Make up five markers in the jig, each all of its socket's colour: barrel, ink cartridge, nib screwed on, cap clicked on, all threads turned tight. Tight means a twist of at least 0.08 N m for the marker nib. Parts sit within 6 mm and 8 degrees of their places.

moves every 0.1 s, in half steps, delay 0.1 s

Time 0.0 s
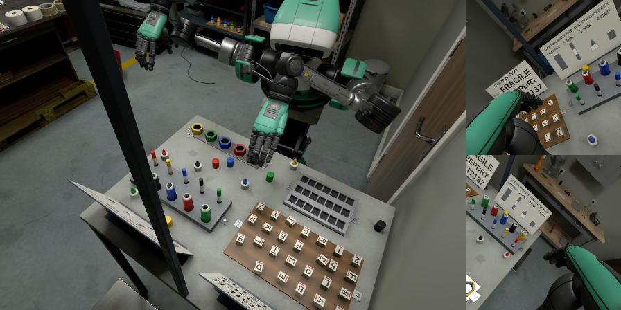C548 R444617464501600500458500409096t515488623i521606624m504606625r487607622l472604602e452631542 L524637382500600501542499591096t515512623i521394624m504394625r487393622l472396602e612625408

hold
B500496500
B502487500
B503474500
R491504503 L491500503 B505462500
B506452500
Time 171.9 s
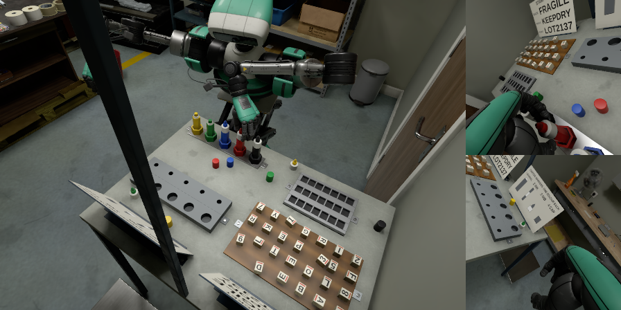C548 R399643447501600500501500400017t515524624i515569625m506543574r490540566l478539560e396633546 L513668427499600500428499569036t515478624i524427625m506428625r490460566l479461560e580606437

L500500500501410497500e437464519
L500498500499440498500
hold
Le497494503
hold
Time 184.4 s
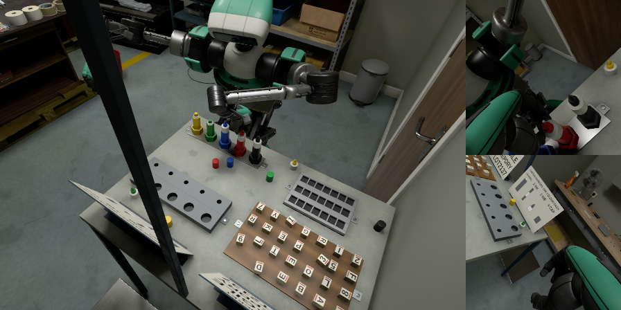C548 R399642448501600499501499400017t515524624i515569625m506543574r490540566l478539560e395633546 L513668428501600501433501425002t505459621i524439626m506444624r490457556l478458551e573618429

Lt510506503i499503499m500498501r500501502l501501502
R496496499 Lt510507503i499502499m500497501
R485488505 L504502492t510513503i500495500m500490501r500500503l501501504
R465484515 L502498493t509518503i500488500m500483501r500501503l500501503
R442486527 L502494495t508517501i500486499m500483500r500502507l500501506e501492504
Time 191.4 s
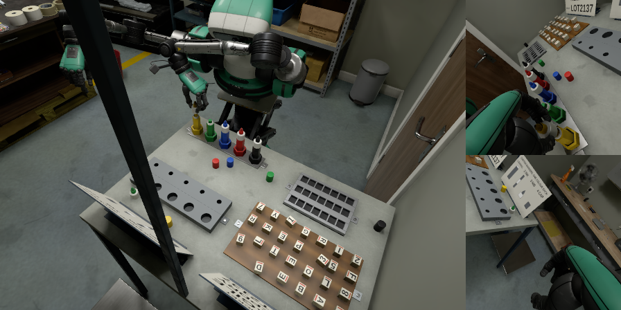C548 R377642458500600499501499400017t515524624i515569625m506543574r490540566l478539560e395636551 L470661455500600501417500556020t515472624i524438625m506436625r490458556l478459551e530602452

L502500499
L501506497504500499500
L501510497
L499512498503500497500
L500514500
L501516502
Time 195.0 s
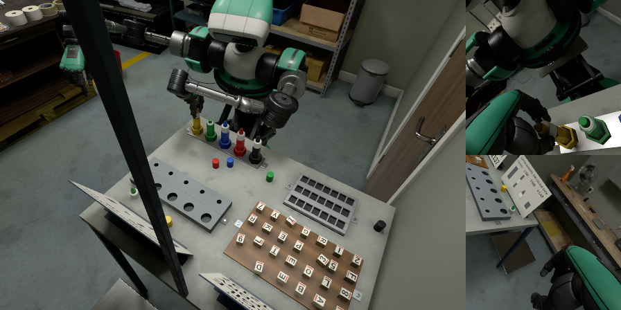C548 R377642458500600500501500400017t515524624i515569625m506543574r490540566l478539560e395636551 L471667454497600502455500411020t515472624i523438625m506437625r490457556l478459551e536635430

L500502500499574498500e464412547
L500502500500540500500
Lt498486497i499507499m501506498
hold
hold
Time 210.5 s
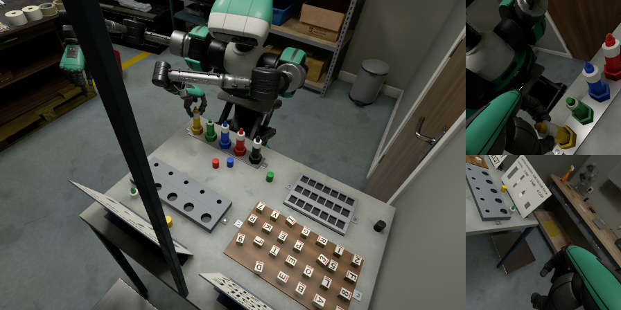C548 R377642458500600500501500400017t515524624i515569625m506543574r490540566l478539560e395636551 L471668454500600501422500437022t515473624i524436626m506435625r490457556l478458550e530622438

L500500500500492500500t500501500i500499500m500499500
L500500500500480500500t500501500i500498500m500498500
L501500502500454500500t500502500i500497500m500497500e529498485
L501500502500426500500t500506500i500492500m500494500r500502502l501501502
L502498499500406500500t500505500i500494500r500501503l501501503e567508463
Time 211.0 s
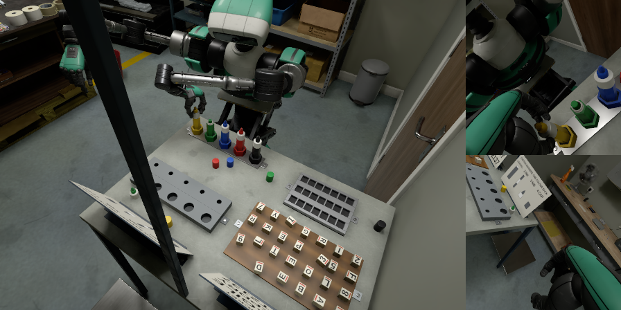C548 R376642458500600499501499400017t515524624i515569625m506543574r490540566l478539560e395636551 L470668455500600500447500415030t515476624i524432626m506431625r490457556l478459552e536622435

L502498499500396500500t500502500r500502506l501502505e584530455
L502498499501392502500r500501504l500501503e593536456
L502498499501390502500
L501496502501390502500r500500502l501500502e603484486
L501500504501390502500l501500502
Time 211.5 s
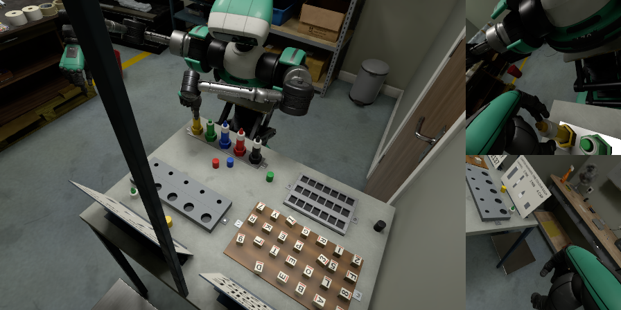C548 R377642458500600500501500400017t515524624i515569625m506543574r490540566l478539560e395636551 L471668454501600500540499408036t515478624i524428626m506428625r490459562l478460556e559625426

L501500502501390502500r500500502e587448518
L500498500501392502500r500500502l500500502
L500498500501394502500r500500502e554412551
L501498502499396503500
L501498502498400501500r500501501e507378597
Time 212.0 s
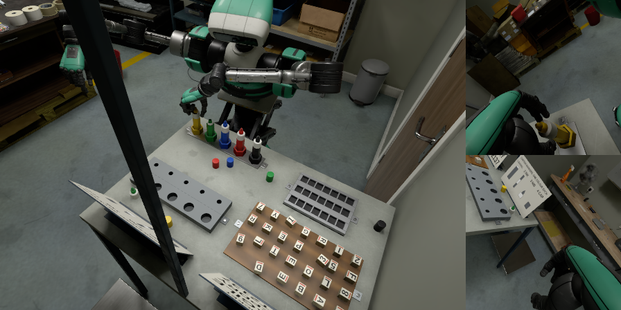C548 R377642458500600500501500400017t515524624i515569625m506543574r490540566l478539560e395636551 L471668454501600501598499482036t515478624i524428626m506428625r490459565l478461559e576606436

L499498503500402500500r500501501
L500500500500406500500e468406605
L502500499498412501500e462448567
L502500499498410501500e453474536
L499500498500402500500e437492514
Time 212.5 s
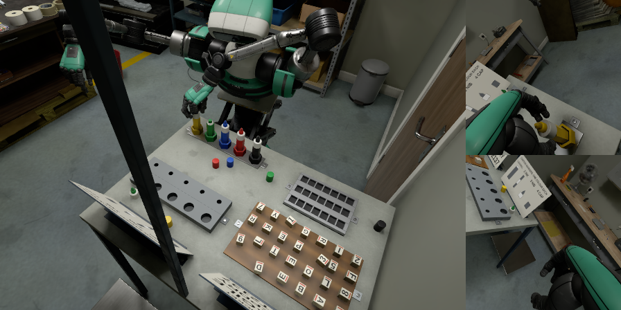C548 R377642458500600500501500400017t515524624i515569625m506543574r490540566l478539560e395636551 L471668455500600501579499562036t515478624i524428626m506428625r490460566l478461559e568586457

L497498499500394500500e420508495
L498500501499390498500e407528478
L498500501499390498500e401544468
L501500502500390500500e401554468
L501500502500392500500
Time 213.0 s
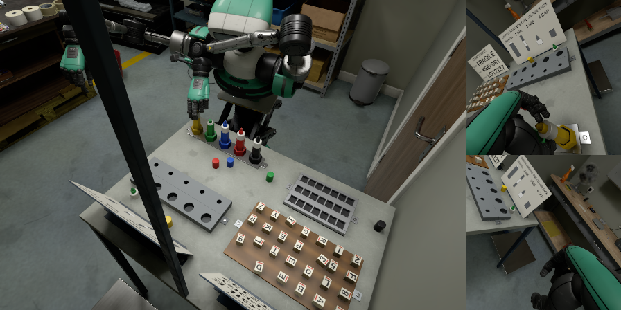C548 R376642458500600500501500400017t515524624i515569625m506543574r490540566l478539560e395636551 L470667454499600501492499600036t515478624i524428626m506428625r490460566l478461559e546593452

L501502502501392497500e417548494
L501500502501396497500e426572471
L501502502502406499500e442570470
L502502499502430499500
L503500501502464499500
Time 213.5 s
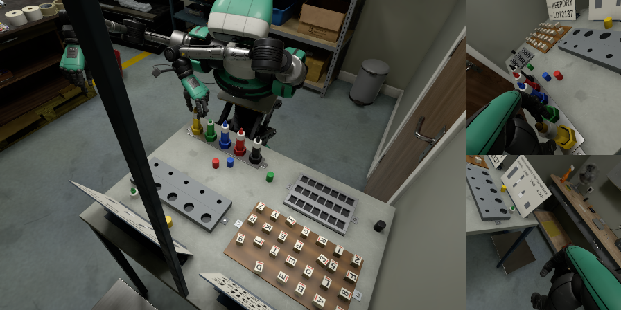C548 R376643458500600500501500400017t515524624i515569625m506543574r490540566l478539560e395636551 L470668454500600501420499559036t515478624i524428626m506428625r490460566l478461559e530606448

hold
hold
hold
L499500498500502500500t500495500i500506500m500505500
L499500498500504500500
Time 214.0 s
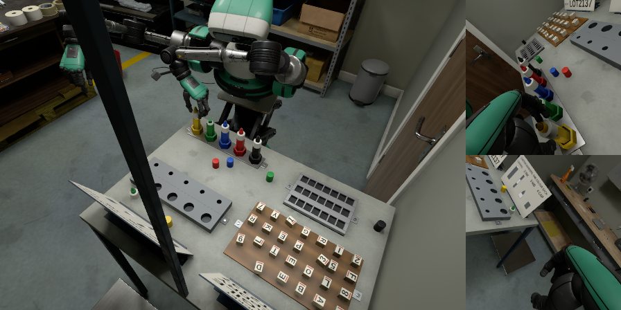C548 R377642458500600500501500400017t515524624i515569625m506543574r490540566l478539560e395636551 L471668454500600501417499556033t515477624i524429626m506429625r490460566l478461559e529607449

L500500500500506500500t500495500i500506500m500505500
L501498502500506500500t500496500i500505500m500505500
L501498502500506500500t500496500m500505500
L500500500500512500500t501494499i499503499m500502499
L500500500500540500500t502483495i498507497m500506497r500500498l501500498
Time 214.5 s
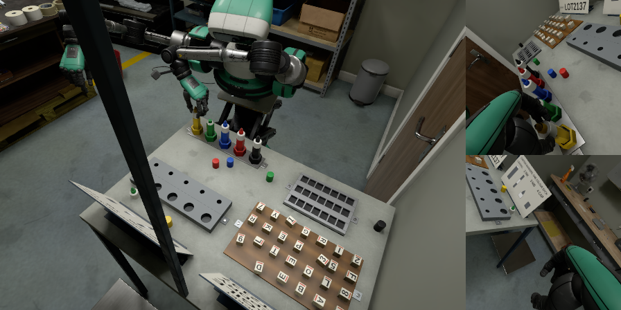C548 R377642458500600500501500400017t515524624i515569625m506543574r490540566l478539560e395636551 L470668454500600501421499561023t515473625i524436626m506435626r490460566l478461559e530606448

L500500500498570501500t503474491i498512496m499510495r500500497e531482493
L503500501498592501500t502473490i498514496m499512495r500500497l501500497e552466496
L503500501500604500500t502473490i498515495m500513495r500500497e567470486
L503500501500610500500r500500497l500500498
L502500499500612500500t501474490r500500497l500500498e584522444
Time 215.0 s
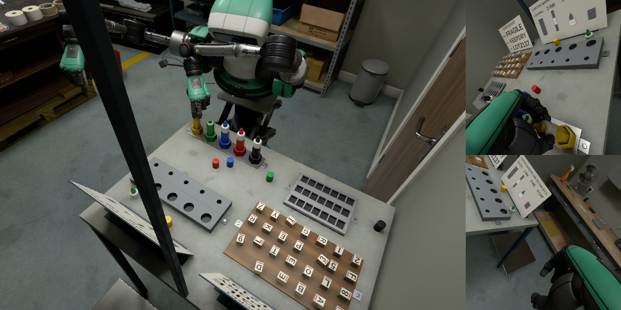C548 R377642458500600499501499400017t515524624i515569625m506543574r490540566l478539560e395636551 L470668455500600501491499600020t516471624i524437625m506435625r490460562l479460556e544601444

L502500499500612500500r500500497l500499498
L502500499500612500500
L502500499500612500500r500499497l500499498e598552452
L500500500501612502500
L500500500503610501500
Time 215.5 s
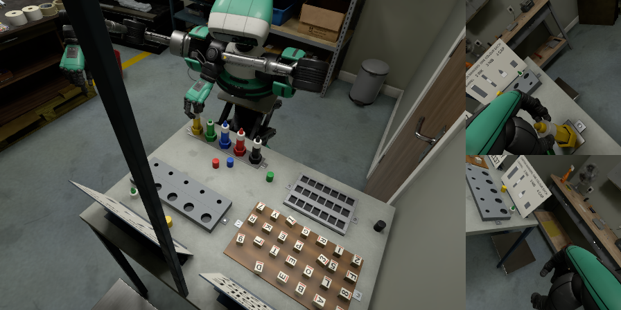C548 R377642458500600499501499400017t515524624i515569625m506543574r490540566l478539560e395636551 L470668455501600500581499559020t515470624i524437625m507435625r490459557l478459552e567614431

L502500499502608499500r500499499l500499498e554568472
L501500497502606499500
L499500498503604501500
L499500498503604501500m499514494r499499499
L499500498503608501500
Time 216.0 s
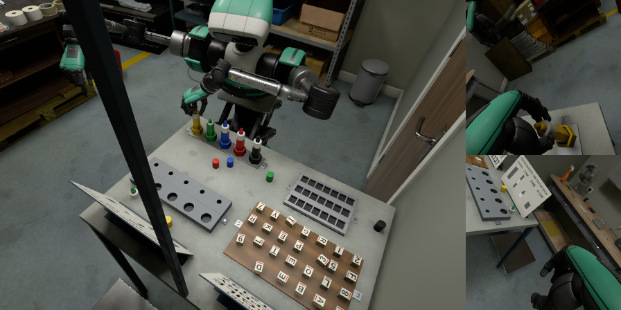C548 R377642458500600499501499400017t515524624i515569625m506543574r490540566l478539560e395636551 L471668455501600499594499467019t515470624i524437625m507435625r490458556l478458551e573632424

L499500498502612499500
L500500500502614499500
L498500501502614499500e407528506
L498500501501612497500
L500500500501612497500
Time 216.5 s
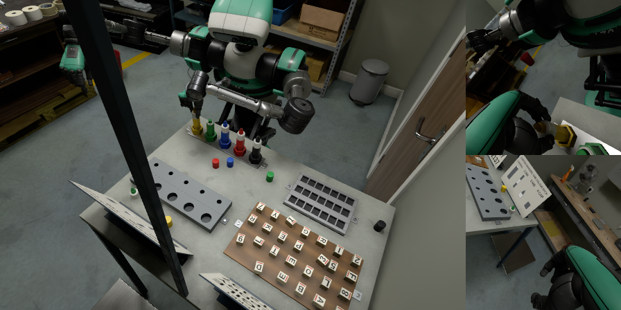C548 R377642458500600500501500400017t515524624i515569625m506543574r490540566l478539560e395636551 L471668454499600500521500402019t515470624i524437625m506435625r490458556l478458551e551642424

L501500502501612497500e403474533
L501500502501600497500e421448535
L501498502499582498500e442444534
L501498502499566498500t497473490i498513496m500512495r500499500e456454531
L501498502499556498500e467448531
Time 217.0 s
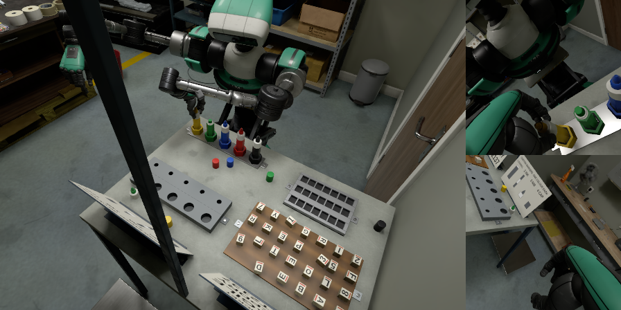C548 R377642458500600500501500400017t515524624i515569625m506543574r490540566l478539560e395636551 L471668454500600501443500418019t519471624i524437625m506437624r490458556l478458551e534633432

L501498502499546498500e477442532
L502498499499538498500e483446530
L504498499500524500500t494473490i498515495m500510496e488464521
L504498499500512500500
Lt491474490m500509496
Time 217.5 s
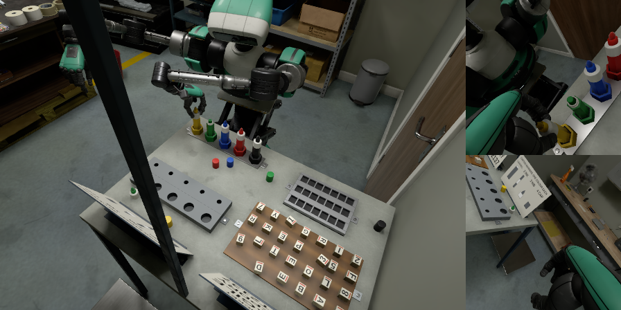C548 R376643458500600500501500400017t515524624i515569625m506543574r490540566l478539560e395636551 L470668455500600501422501437019t521471624i524436626m505438624r490457556l478458551e530622438

hold
Lt490475490i498514495m501508496
Rt500498501i500503501m500500502
Rt500489501i501513502m499502515
Rt500476501i502525501m498518537 Lt489475490
Rt500469499i505528499m498549546
Rt500475497i504522497m500557532
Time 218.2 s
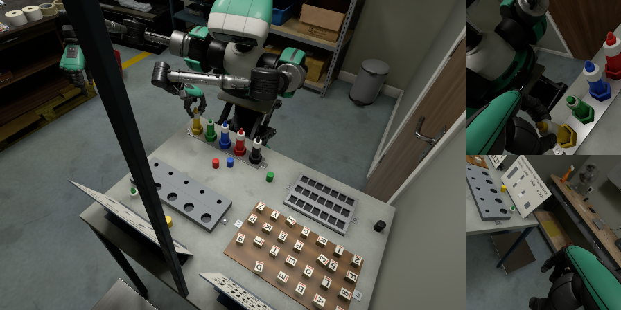C548 R376642458500600499501499400048t515507626i517589627m505552604r490540566l478539560e395636551 L470668455500600501422501437019t519471624i525436626m506438624r490457556l478458551e530622438

Rt500486497i506512497m502541511
Rm502520501
Rm501507500 Lt489475490m501508497
hold
Lt489474489
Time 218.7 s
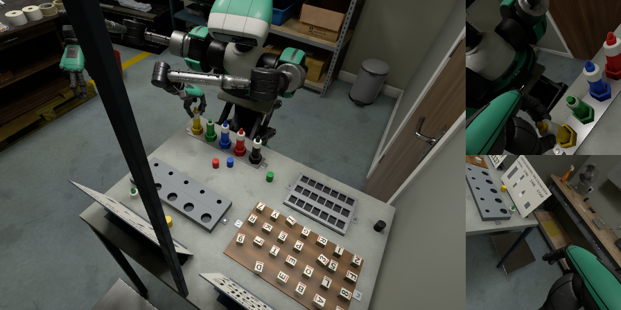C548 R376642458500600499501499400096t515488623i524603625m506606626r490540566l478539560e395636551 L470668455500600501422501437019t517471624i525436626m506437625r490457556l478458551e530622438

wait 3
R509492488501494502500t500504501i500501500m500499500 Lt494476491i498513496
R518488474499486504500t500512501i500495500m500494499 L504496499t495489497i499506499m500504499
R534494452498480507500t500516501i500490500m500489499 L504492499t499500500i500499500m500499500e498490505
R546502432499478509500t500513501i500489500m500488500 L504486499t500501500e501482508
R554510419499478509500t500512500i500490499m500487500 L502472499t500501500i500498500m500498500e502468516
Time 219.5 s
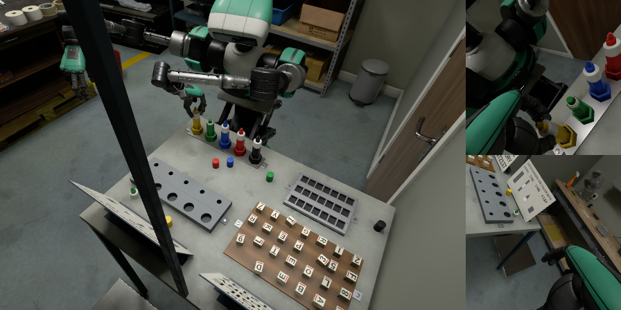C548 R381641451497600499512499401079t515502624i523594626m506597625r490540566l478539560e395633544 L470667454500600501422501437023t516473625i525435626m506436625r490457556l478458551e530621438

R556516414498478507500t500513500i500489500m500487500 L500458500498498501500t500501500i500498500m500498500e501454525
R556522414498480507500i500488500m500488500 L503450501498490501500t500503500i500496500m500497500e502452525
R554522415498480507500t500504500i500495500m500494500 L506446498500478500500t499509500i499491500m500491500r500502504l500502504e517464513
R554524415496482508500t500502500i500495500m500495500 L528450490500448500500t499510500i499490500m500490500r500501504l500501503e553486477
R555526412496482506500t500501500i500499500m500499500 L551454477500420500500t499507500r500502507l501502505e597506446
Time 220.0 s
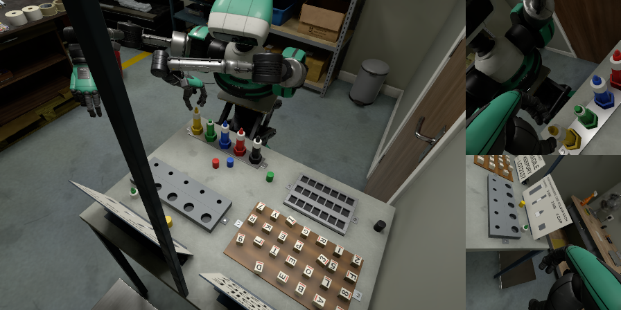C548 R395646428491600497530500405050t515515625i523580625m506581625r490540566l478539560e398630526 L471656454500600500430500429036t516479625i524427626m506428625r490458558l478460553e535611441

R558528413496482506500t500505500i500496500m500497500r500500499l501501498 L577458466502406499500l501501503e633510439
R557530416496482508500t500500499i500499500m500499500r500500501l501500500 L594464460502404499500r500501505e656516448
R555530416496482508500t500504500i500497500m500497500r500500499l500500499 L600468460501408502500m501499500r500500502l500500502e666522466
R554532419496480506500t500498500i501500500m500499500r500500501l500500501 L600476460500414500500r500500502e662532484
R552538420496480506500 L600480458502418499500l500500502e654524508
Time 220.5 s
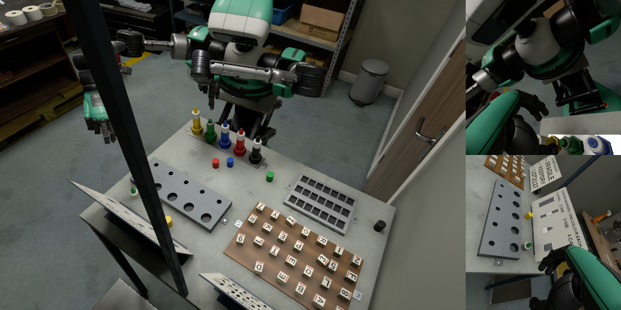C548 R409654405486599493546500411043t515518624i523576625m506577625r490540565l479539559e406631507 L493646445500600500505500400046t515484625i524422626m506423625r490460565l478461557e575616430

R549540418496482506500i500501500 L599482456502420499500
R551544422494480506500 L601484457500420500500l501500502
R551548424494478506500 L601486457500420500500
R543554431494478506500 L601488457500422500500e615540559
R537556442494480506500 L601490457502422499500e601546563
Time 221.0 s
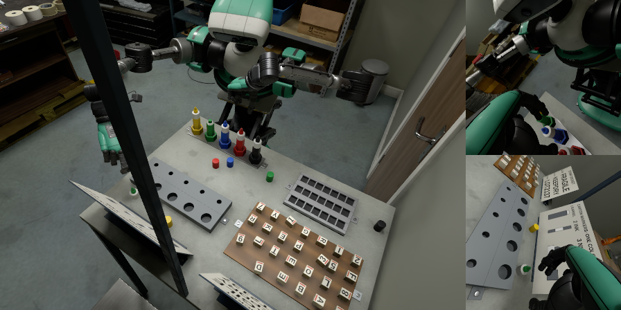C548 R423666384483597486562500421046t515516624i524577625m506577625r490540566l479539560e420636487 L520642433500600500572500430047t515484625i524422626m507423625r490460566l479461560e610625441

R523548464494484506500 L600492458502420499500e587560560
R511536483495486504500 L600494458499418498500e571566555
R502518495 L601496457499414498500
L600498458499412498500
L592502460499408498500
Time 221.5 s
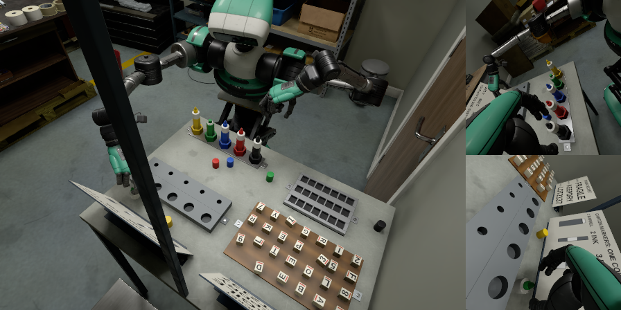C548 R427676376482596480571499429046t515516624i524577625m506577625r490540566l479539560e425641483 L547641422499600501600501499047t515484625i524422626m507423625r490460566l479461560e629641457

L581508466499408498500
L558512477499422498500
L531512487499440498500
R498500501 L511508494499466498500
L501502497499488498500
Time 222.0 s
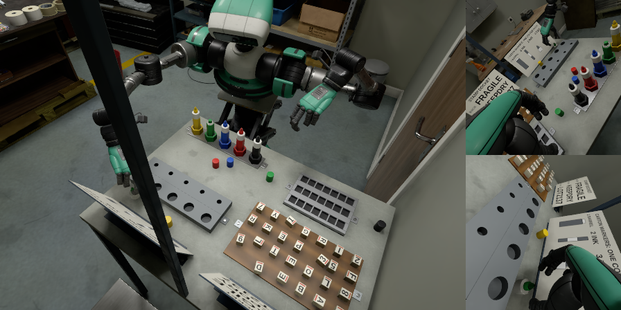C548 R427675376481596480571499429046t515516624i524577625m506577625r490540566l479539560e425641483 L562644415499600501578500563047t515484625i524422626m507423625r490460566l479461560e634650465

hold
hold
R500514500t500503500i500497500m501498500 L501500502
R500530500t500505500i500495500m501495500 L501500502500500500500
R501542502t500505500i500495500
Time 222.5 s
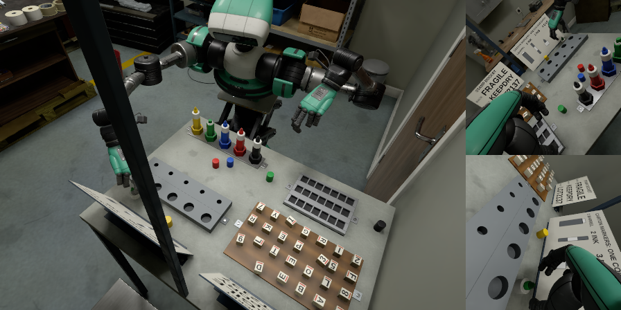C548 R427678376481596480571499429043t515518624i524575625m506576625r490540566l479539560e424642483 L562644415500600500576500564047t515484625i524422626m507423625r490460566l479461560e634650465

R501542502t500504500i500495500m500495500e491514503
R500536500t500504500i500495500m500495500e497510503
R500522500t500504500i500495500m500495500
R501512502t500504500i500495500m500495500
Rt500504500i500495500m500495500
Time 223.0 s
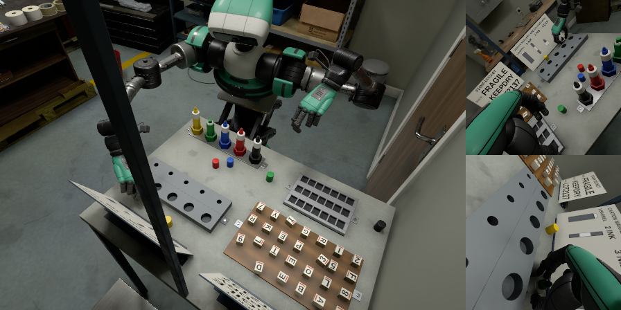C548 R427686376481596480571499429028t515524624i524567625m507568625r490540566l479539560e423645484 L562644415500600500576500565047t515484625i524422626m507423625r490460566l479461560e634650465

R500500500t500504500i500495500m500495500
R500496500t499500500i500495500m499500500
R500486500t500503499i500499499m500499499
R503472501t501508498i499498499m500497499r500500498l500500499
R506448506500506500500t502514497i499496498m500494498r500500497l501500497
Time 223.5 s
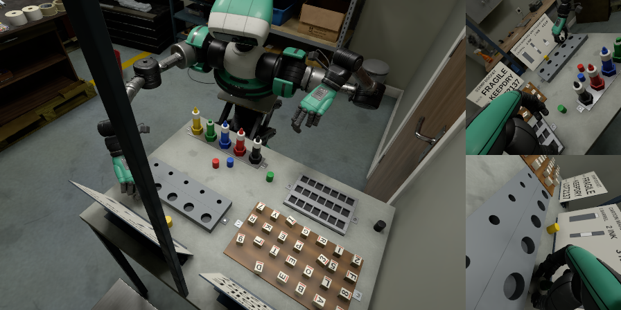C548 R427685376481596480570499429023t515526624i524563625m506565625r490540566l479539560e423644484 L562644415500600500576500565047t515484625i524422626m507423625r490460566l479461560e634650465

R514428516500510500500t501510498m500496499r500500497
R527418533500512500500m500495498r500500497l501501497
R541420549500514500500r500500497e459448547
R553432564500514500500t501510498i499494499r500500497l500500498e458446554
R562446571502514499500t501512497m499494498r500500497l500500498e464456553
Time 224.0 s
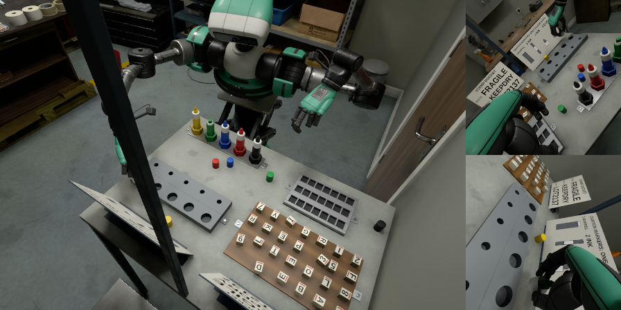C548 R434667385479596482563499422021t515527624i524563625m507564625r490540562l479540556e415633493 L562644415500600501576500565047t515484625i524422626m507423625r490460566l479461560e634650465

R566458576502512499500t501513497l500500498e470462551
R568464577502512499500i499494498r500501497l500501498e476464547
R569474579502512499500l500501498e482466545
R572476581500512500500r500501498l500501498
R572484582502512499500
